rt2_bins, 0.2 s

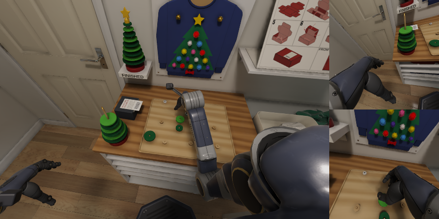R 520 -273 123, 30 25 -92, 65 -76 0, 19, tips 15 23 124, 15 71 125, 6 43 74, -10 40 66, -22 39 59. L 332 271 167, 0 -26 -97, -100 0 0, 96, tips 15 12 123, 21 -106 124, 4 -106 125, -13 -107 122, -28 -104 102. Base. Head -22 50. Camera 103 -28 656, 60 -24 -77, -37 -93 0

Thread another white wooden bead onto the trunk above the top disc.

0 127 103 111 129 128 102 205 128 128 128 128 128 128 128 128 128 128 128 128 128 128 128 128 128 128 128 128 128 0 128 128 128 128 128 128 128 128 128 128 128 128 128 128 128 128 128 128 128 128
